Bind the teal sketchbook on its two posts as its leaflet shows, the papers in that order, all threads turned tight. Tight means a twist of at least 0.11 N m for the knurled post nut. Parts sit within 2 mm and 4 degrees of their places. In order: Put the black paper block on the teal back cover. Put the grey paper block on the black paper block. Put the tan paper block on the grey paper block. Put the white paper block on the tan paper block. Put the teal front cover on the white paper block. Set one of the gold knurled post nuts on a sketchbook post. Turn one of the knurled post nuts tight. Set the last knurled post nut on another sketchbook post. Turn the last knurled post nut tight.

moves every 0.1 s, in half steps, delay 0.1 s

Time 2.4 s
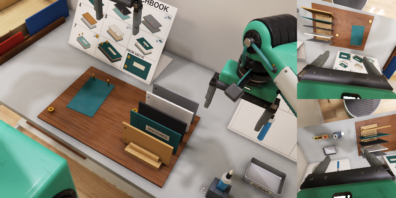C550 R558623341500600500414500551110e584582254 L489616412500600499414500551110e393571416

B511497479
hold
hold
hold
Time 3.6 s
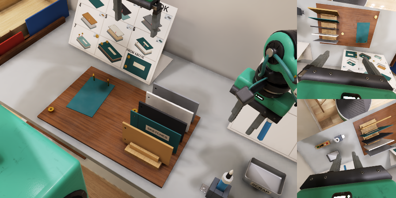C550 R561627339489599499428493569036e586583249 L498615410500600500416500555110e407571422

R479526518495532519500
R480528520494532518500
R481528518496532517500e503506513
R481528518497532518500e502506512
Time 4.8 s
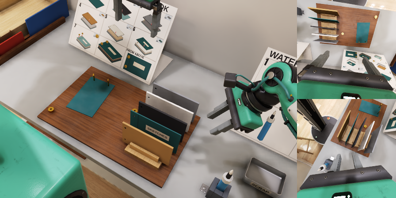C550 R550646352451587511497486599036e589591254 L498615410500600500417500555110e407571422

R486524520497532518500
R484522519497532518500
R484522519497532518500
R486522520497532518500
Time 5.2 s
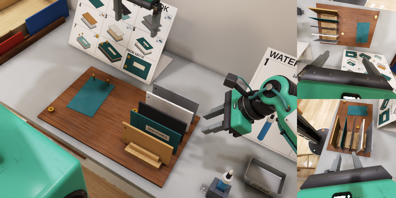C550 R547651357443579521522491597036e589594253 L498615410500600500416500555110e407571422

R489522517496530517500
R489520515496528517500
R489516512497524515500
R492510509498516510500
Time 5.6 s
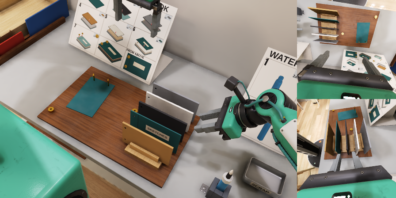C550 R545656360439573531543498590036e590598252 L498615410500600500416500555110e407571422

R494506505500510506500
hold
hold
R497496500
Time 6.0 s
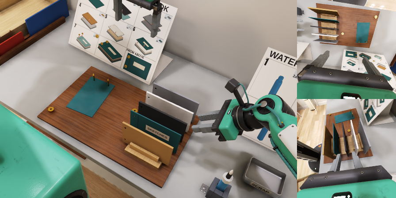C550 R545658361438570534549500587036e590599251 L498615410500600500416500555110e407571422

hold
hold
R497498500
R496498498
R494496500
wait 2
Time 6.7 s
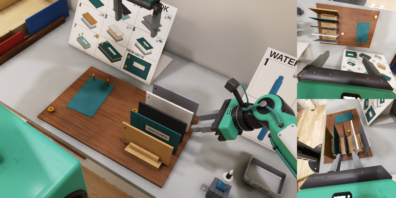C550 R544657362438570534549500587036e590599251 L498615410500600500416500555110e407571422

hold
R491504502
R484512506
R472524510e502496527
R466534516
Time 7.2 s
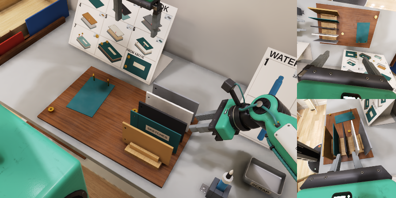C550 R542659362438570534549500587036e590599253 L498615410500600500416500555110e407571422

R460540518499500498500
R460540518
R470528514
R481516508
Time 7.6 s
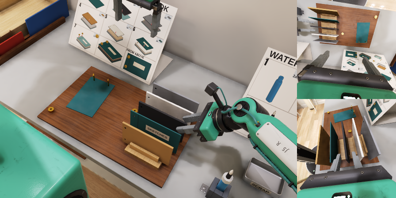C550 R535668366438571534548501587036e591600260 L498615410500600500416500555110e407571422

R490508503
hold
hold
R497496500500500500464
hold
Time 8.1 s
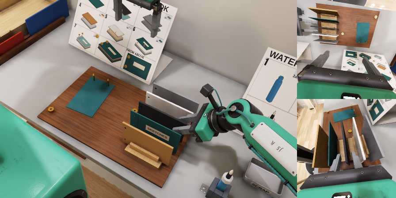C550 R533670367438571534549501587036e591601263 L498615410500600500417500555110e407571422

hold
R499498498
hold
hold
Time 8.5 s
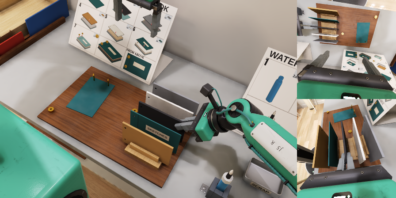C550 R533669367438571534549501587005e591601263 L498615410500600500416500555110e407571422

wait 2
R497488500 L495500494503504500500
R497474500 L490502488503508500500
R497450500 L482506476504516502500
R496430498 L476510465508522504500
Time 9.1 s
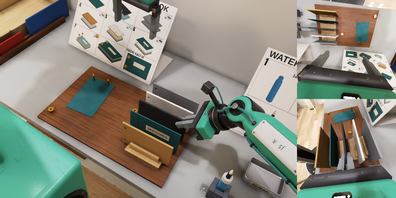C550 R533666367438571534549501587005e591600262 L497616409500600501419499558110e407571422

R493410501494498502500e496464501 L472512458511528504500
R488400505487496506500e494458518 L470514452512534505500
R481400511478494511500e492456541 L469516450512536505500
R476414512471494512500e489458559 L472516451512536505500
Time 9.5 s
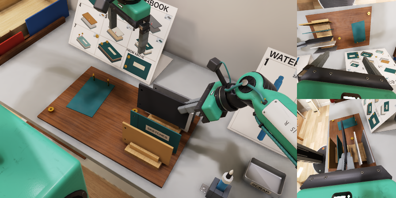C550 R532647368436571528547508588005e590593262 L492619399497599510434491575110e405570422

R473438515466492513500 L476516452512536505500
R474464516466492513500 L480518454512534505500
R474484516468492514500 L486518459512534505500
R473496518468492514500 L493518461514536507500
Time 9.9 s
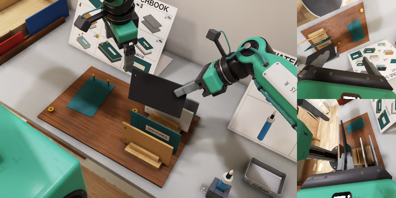C550 R527636371428569507540533585005e587586275 L488622390498598520456481588110e407569421

R473506518466492513500 L499518464514536507500e528492490
R474510516466492513500 L503518469512536505500e528494490
R474512516466492513500 L508520469512536505500e531498490
R474512516466492513500 L514520473512534505500
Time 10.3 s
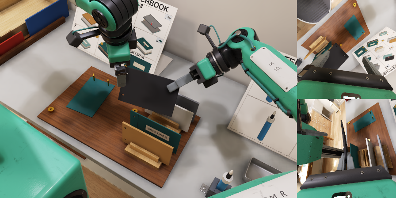C550 R522637375422561485531557576005e584587291 L488627382500595530482471594110e412567419

R474510516466492513500e474518577 L519520476512534505500
R476510518468492514500e471520577 L522518479512534505500
R476508518466492513500 L521518482511532504500
R476510518468492511500 L518514485510526502500
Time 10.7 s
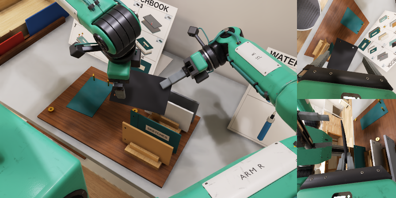C550 R517640379418547467519577560005e579590306 L493631378505592538507462592110e420567417

R477508517471492512500 L514510488507520502500
R482506513475494511500 L506506492504512502500
R486504509482496507500 L502502496
R491500505490498503500
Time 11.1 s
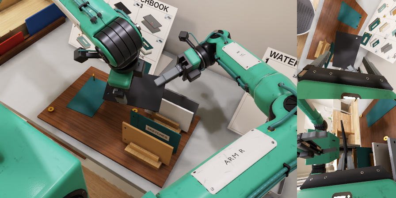C550 R513642382417532454510589544005e574597318 L496633376509591541519458589110e425568415

hold
R497498500
hold
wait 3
L496498498
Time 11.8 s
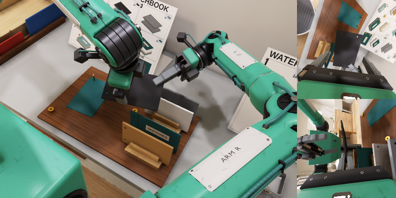C550 R513642383417530453509591541005e572598320 L496633376509591541519458589110e425568415

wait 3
L500506503
L501518507
L504534515500502500500
L505542519
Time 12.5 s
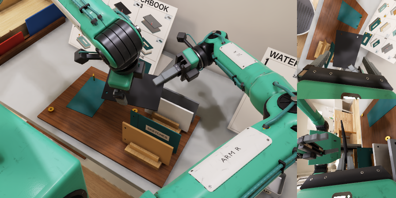C550 R513642383417530453509591541005e572598320 L496635376509591541519458589110e425569415

L504540517
L503530513
L501522510502500499500
L499518508
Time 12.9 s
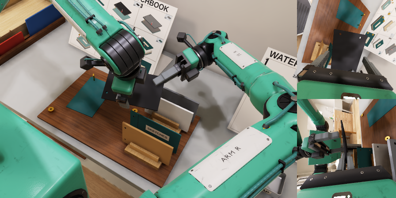C550 R513642383417530453509591541005e572598320 L497644380509591541520458588110e425574418

L500510506
hold
hold
L497498497500500500460
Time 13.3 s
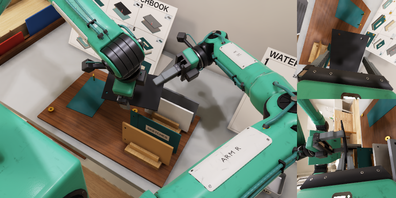C550 R513642383417530453509591541005e572598320 L498646382509590542520457588110e425576418

L497498497500500500460
L499498498500500500460
L499498498500500500490
L497498500500500500490
L497498500500500500490
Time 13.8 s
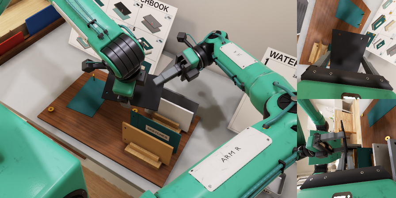C550 R513642383417530453509591541005e572598320 L498646381509591542520457588100e425576418

hold
hold
R497498497500498500500
hold
hold
R497498497500500500531
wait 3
